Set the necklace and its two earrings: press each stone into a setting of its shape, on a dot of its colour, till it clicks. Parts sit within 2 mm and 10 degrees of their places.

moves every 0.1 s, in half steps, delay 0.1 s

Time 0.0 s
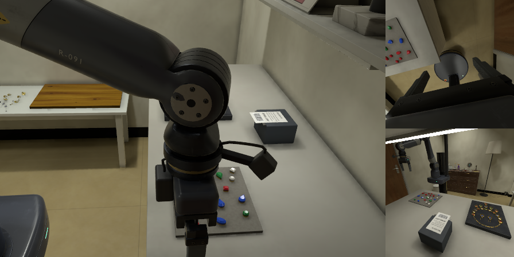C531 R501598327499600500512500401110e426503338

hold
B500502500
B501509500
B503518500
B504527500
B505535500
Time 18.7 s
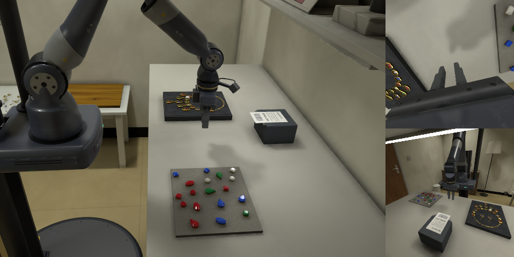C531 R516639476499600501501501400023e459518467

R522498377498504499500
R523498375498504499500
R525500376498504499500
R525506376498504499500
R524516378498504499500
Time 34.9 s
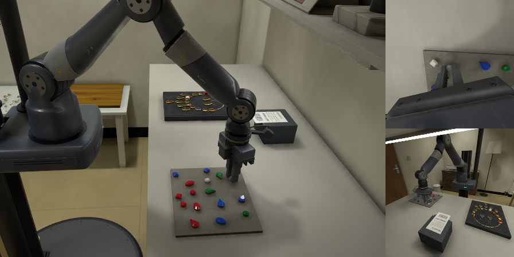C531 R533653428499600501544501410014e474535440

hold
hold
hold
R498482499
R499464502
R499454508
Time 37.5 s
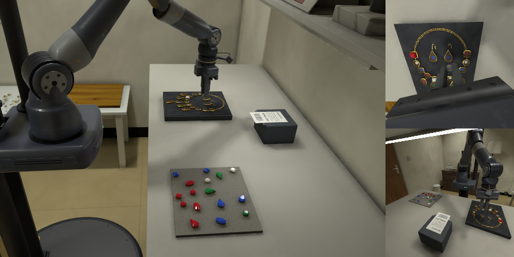C531 R517640541499600500537500407014e461534498

R486512587
R491512559502502501500
R494508534
R497504512
hold
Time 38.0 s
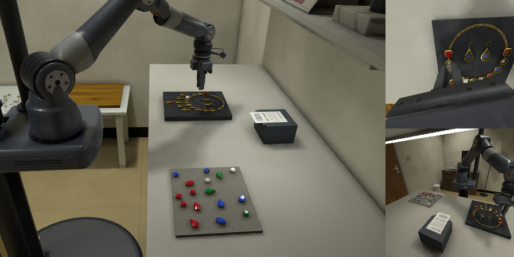C531 R513643562499600501535501406014e460544510

R498498499
hold
R499498497
hold
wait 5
R499496497
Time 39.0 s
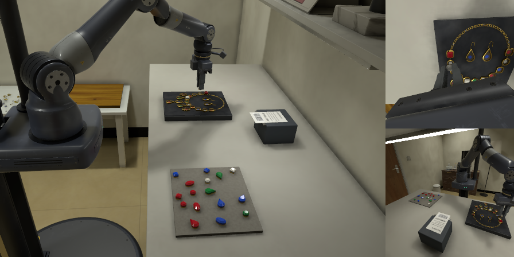C531 R514643563499600501535501406014e460544510

hold
hold
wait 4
R498512495499500497500
R499524493
R500520496498500499500
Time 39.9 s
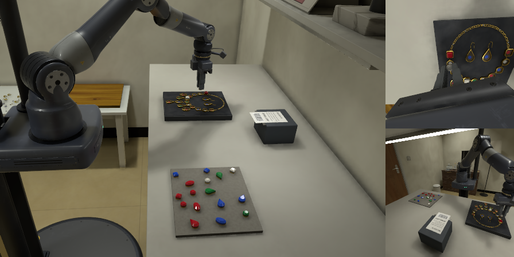C531 R514644562500600501535501406014e460544510

R499510497
R498506499
R498504499
R499504497
R499504497
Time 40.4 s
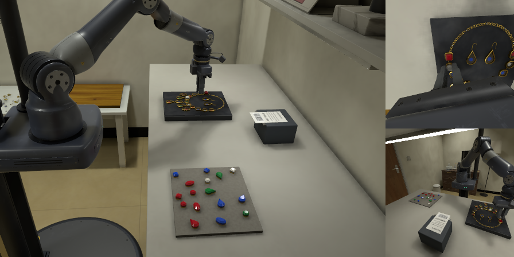C531 R514648562500600500535500406014e461546511

R499508497
R499512497
R499518497
R499522497
R500514496
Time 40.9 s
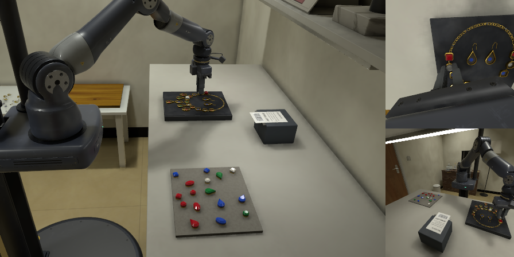C531 R513649562500600500535500406014e461546511

R500506496
R500500496
R500496496
R500494496
hold
